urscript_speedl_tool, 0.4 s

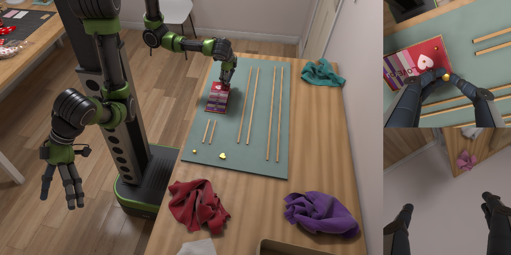R -357 630 340, -2 65 -76, 83 -41 -37, 126, tips 0 -75 146, 12 74 147, -12 74 147. L 147 912 1136, -1 100 0, 61 1 79, 6, tips 0 12 145, 12 -10 146, -12 -10 146. Base. Camera 985, -3 74 67, 100 4 0

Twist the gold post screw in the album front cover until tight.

speedl(in_tool([0.000, 0.000, 0.000, 0.00, 0.00, 0.00]), a=5) # right
rq_move(0) # right
set_thumb([0.000, 0.000, 0.000]) # right
set_index([0.000, 0.000, 0.000]) # right
set_middle([0.000, 0.000, 0.000]) # right
speedl(in_tool([-0.004, -0.001, -0.001, 0.00, -0.01, 1.89]), a=5) # left
rq_move(255) # left
set_thumb([0.000, 0.004, 0.000]) # left
set_index([0.000, -0.006, 0.001]) # left
set_middle([0.000, -0.004, 0.000]) # left
set_base([0.000, 0.000, 0.000])
